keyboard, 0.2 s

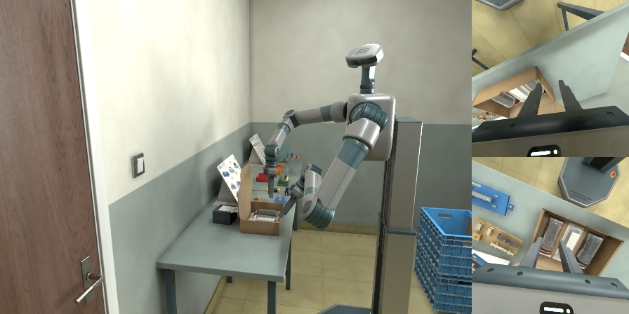R 196 628 1858, -1 100 0, 0 0 -100, 44. L 227 629 1558, -51 85 15, -45 -12 -89, 44. Base. Camera 775, 0 21 98, 100 1 0

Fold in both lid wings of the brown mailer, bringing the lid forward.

R> d1 r37 w8 q13 L> a25 r40 w10 k5 e12 l3
